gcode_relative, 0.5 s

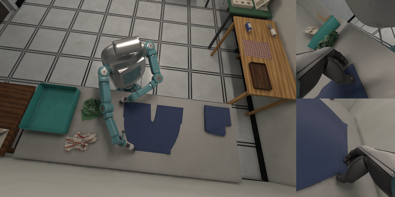R 671 -400 816, 1 0 -100, 92 40 1, 45, tips 15 16 125, 21 77 125, 4 77 125. L 276 -195 815, 1 0 -100, 59 80 1, 46, tips 15 -16 125, 21 -77 125, 4 -78 125. Base. Camera 788 -386 2195, -27 28 -92, 60 79 6

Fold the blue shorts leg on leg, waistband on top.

T1 G91 G1 X2.8 Y1.0 Z-1.5 A1.0 B-3.0 C0.1 S30.0
T1 M100 (thumb) 0.4 13.5 -1.7
T1 M100 (index) -0.3 -9.5 -0.7
T1 M100 (middle) 0.4 -5.7 -1.9
T2 G91 G1 X2.2 Y2.6 Z-0.4 A2.1 B-1.8 C-0.4 S31.1
T2 M100 (thumb) 1.0 -12.9 -2.4
T2 M100 (index) -0.2 7.7 -1.0
T2 M100 (middle) 0.1 4.7 -1.0
